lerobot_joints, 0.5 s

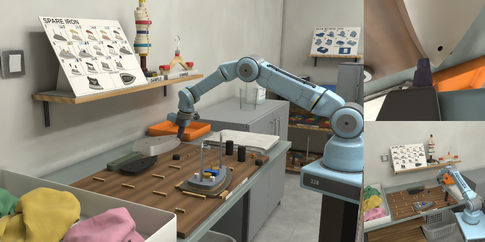R joints 74 60 -8 62 -2 52 -113, 217 -693 62, 8 -23 -97, 26 -93 24, 0. Torso joints 527. Base. Camera 1424 517 513, -69 -69 -22, -70 71 0
{"j1.pos": 74.1, "j2.pos": 60.2, "j3.pos": -7.5, "j4.pos": 62.3, "j5.pos": -2.4, "j6.pos": 51.5, "j7.pos": -113.3, "grip.pos": 0, "t1.pos": 526.9, "forward.pos": 0.0, "left.pos": 0.0, "turn_left.pos": 0.0}

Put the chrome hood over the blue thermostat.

{"j1.pos": 74.1, "j2.pos": 62.8, "j3.pos": -7.9, "j4.pos": 56.4, "j5.pos": -3.5, "j6.pos": 54.9, "j7.pos": -113.5, "grip.pos": 0, "t1.pos": 526.7, "forward.pos": 0.1, "left.pos": 0.0, "turn_left.pos": 0.0}
